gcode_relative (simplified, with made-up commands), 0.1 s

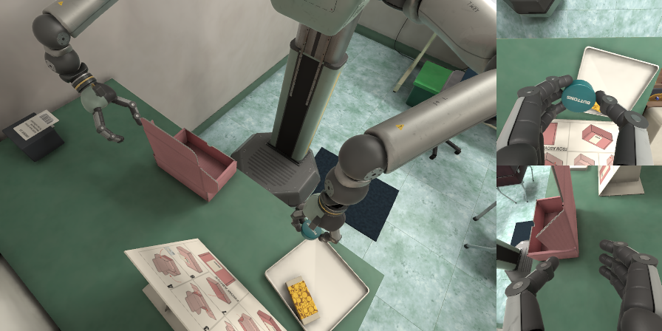R 655 -210 944, -7 73 -68, 100 4 -5, 61, tips 0 -40 145, 23 38 146, 0 38 146, -23 39 146. L 547 376 919, 0 0 -100, 8 100 0, 46, tips 0 32 145, 23 -19 146, 0 -32 146, -23 -25 147. Base. Camera 867 365 1577, -46 -30 -84, -63 78 7

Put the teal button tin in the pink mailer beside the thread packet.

T1 G91 G1 X0.3 Y-0.3 Z-0.3
T2 G91 G1 X-5.3 Y-26.7 Z1.1 A0.0 B0.1 C0.2 S31.5
